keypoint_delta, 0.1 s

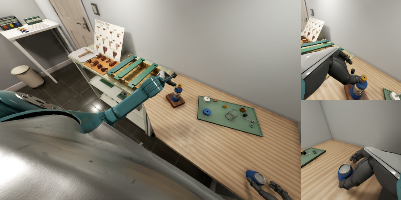R 490 571 -36, 14 66 74, 98 0 -18, 77, tips 15 1 124, 21 93 125, 4 93 125. L 125 401 432, 74 61 27, 34 0 -94, 30, tips 15 -16 124, 15 -78 126, 6 -44 74. Base. Head 30 54. Camera 606, 0 81 59, 100 0 0

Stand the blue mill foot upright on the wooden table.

R502509508495500502504500500t500500500i500501500m500500500 L500500500502500496499500504t500501500i500500500m500500499 E500500
